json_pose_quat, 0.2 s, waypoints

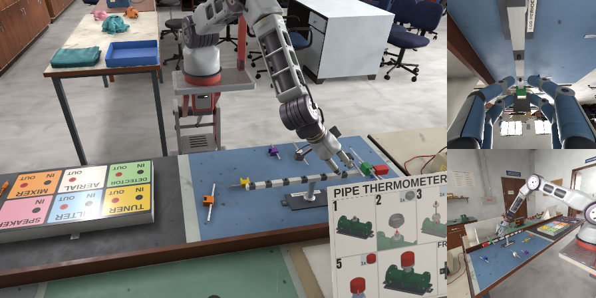R 843 334 93, -1 64 -77, -100 0 2, 20, tips 18 -18 147, 18 18 146, -18 20 147, -18 -19 147. Base. Camera 1507 -142 681, -80 14 -59, 18 98 0
{"arm": {"position": [0.843, 0.334, 0.093], "rotation": [0.235, -0.664, 0.665, 0.247], "gripper": 0.020, "thumb": [0.018, -0.018, 0.147], "index": [0.018, 0.018, 0.146], "middle": [-0.018, 0.020, 0.147], "ring": [-0.018, -0.019, 0.147]}, "base": [0.000, 0.000, 0.000]}

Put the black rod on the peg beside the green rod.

{"arm": {"position": [0.843, 0.334, 0.092], "rotation": [0.235, -0.663, 0.666, 0.247], "thumb": [0.018, -0.018, 0.146], "middle": [-0.018, 0.007, 0.143], "ring": [-0.018, -0.008, 0.143]}}
